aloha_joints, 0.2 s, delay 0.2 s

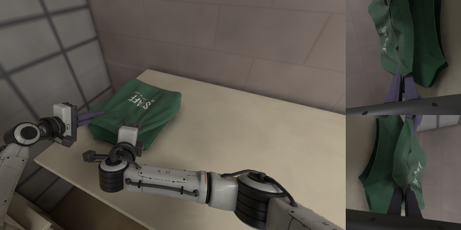R joints 51 -10 -83 74 -17 -83 6, 579 133 883, 92 1 -40, 39 -19 90, 8. L joints 18 26 1 90 57 -51 -123, 654 293 883, 81 -39 -44, -39 18 -90, 6. Torso joints 355. Base. Head 0 42. Camera 154 0 1330, 74 0 -67, 0 -100 0
[0.308, 0.462, 0.016, 1.568, 0.998, -0.884, -2.145, 0.05, 0.889, -0.182, -1.457, 1.299, -0.292, -1.441, 0.109, 0.06, 0.355, 0.000, 0.000, 0.000, 0.000, 0.733]

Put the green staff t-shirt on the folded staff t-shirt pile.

[0.314, 0.464, 0.015, 1.560, 1.002, -0.886, -2.147, 0.24, 0.889, -0.184, -1.456, 1.296, -0.290, -1.439, 0.108, 0.24, 0.354, 0.000, 0.000, 0.000, 0.000, 0.734]
